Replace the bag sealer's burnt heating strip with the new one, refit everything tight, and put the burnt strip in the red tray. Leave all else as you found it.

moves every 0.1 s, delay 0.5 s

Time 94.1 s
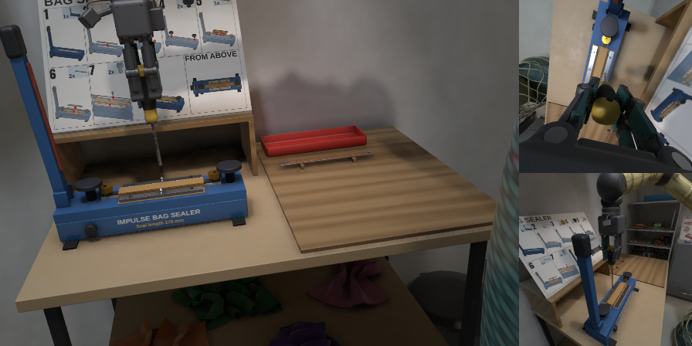C524 R449546459500600500496500600031e567462455

R501498498500558500500
R501499500500558500500e488483470
R500500500501558500500
R500500500501558500500e485485467
R500499500501558500500
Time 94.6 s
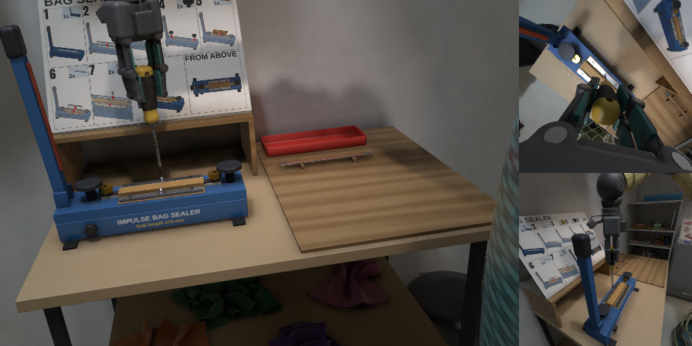C524 R449547459500600500586500551031e563451443

R501499500501558500500e484489465
R501499500501558500500
R501500500501558500500
R500499500501557500500e481496464
R500499500501547500500
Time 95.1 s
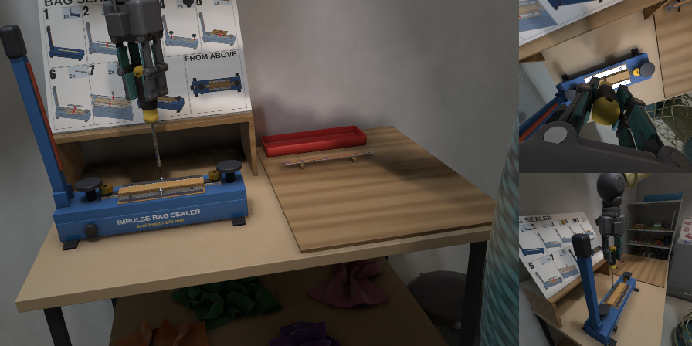C524 R449546459500600500583499444031e556442426

R501499501501524500500
R501500500500507500500
hold
hold
R499499499
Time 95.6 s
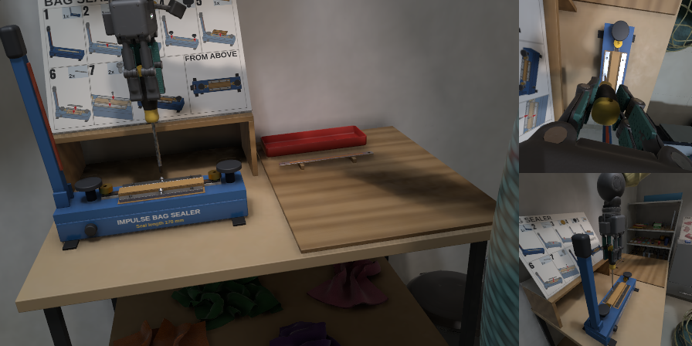C524 R450546459500600500489500401031e546438406

hold
hold
R500503500
R499506499
R499506499
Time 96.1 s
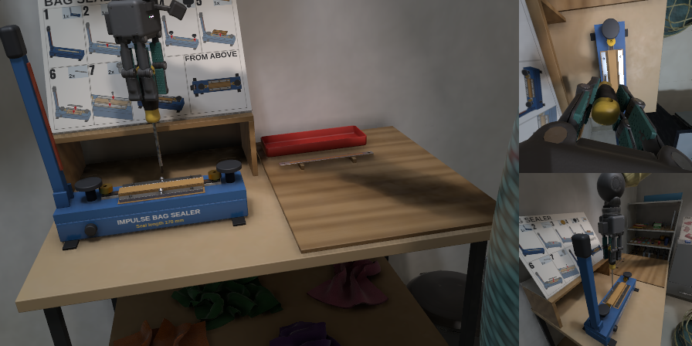C524 R450547459500600500476500403031e543438402

R499505500
R500505500500495500500
R500505500500487500500
R500504499500469500500e512501522
R500504499499451500500e519503535
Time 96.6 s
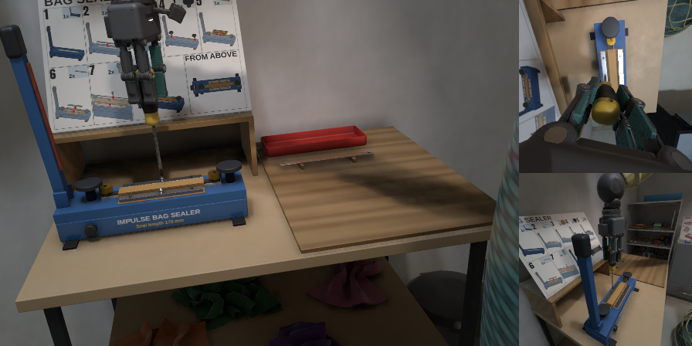C524 R449548459500600500476500403031e543438402

R500504501498443500500e521506541
R500504501497441500500e521509543
R499504500498440500500e520512543
R499504499498441500500e519515542
R499504500498441500500e518517540
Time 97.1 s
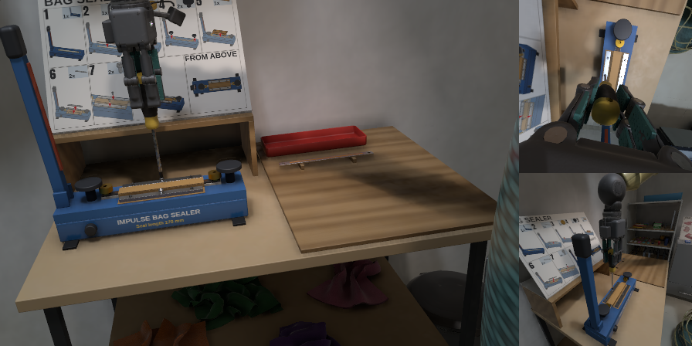C524 R449549458501600501511501401031e544439406

R500504501497441500500e517519539
R499504501497441500500e515520538
R499504500498441500500e514521536
R499505500498442500500e512522533
R499505500498443500500e512523531
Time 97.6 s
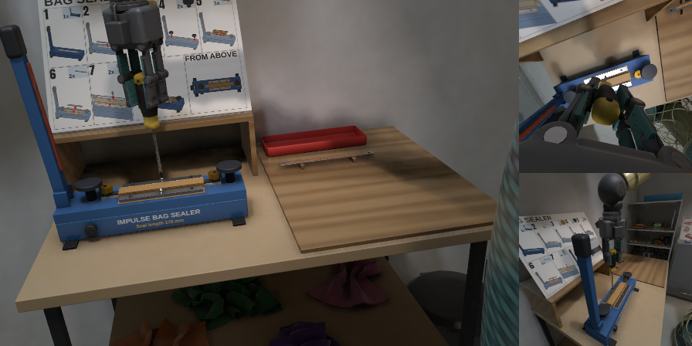C524 R449549459501600502594500466031e554443426

R499505500498444500500e511523529
R499505501498444500500e510523527
R500504501498444500500e510523525
R500504500498444501500e509523523
R501504500499444501500e508522521
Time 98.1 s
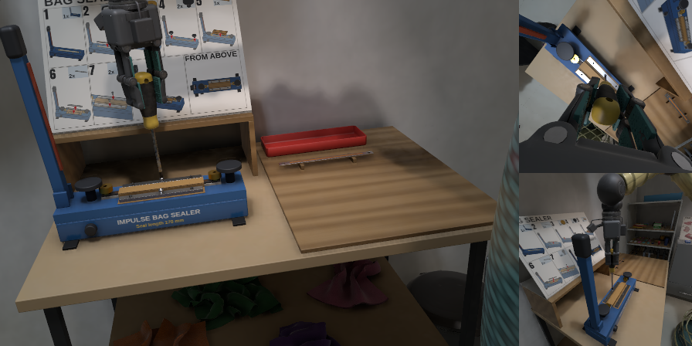C524 R448549459501600501572498569031e561452443

R501504500499445501500e507520519
R500504501499446500500e506521518
R500504501499447500500e505521517
R501504501499446500500e505520515
R501504500500446501500e505519514
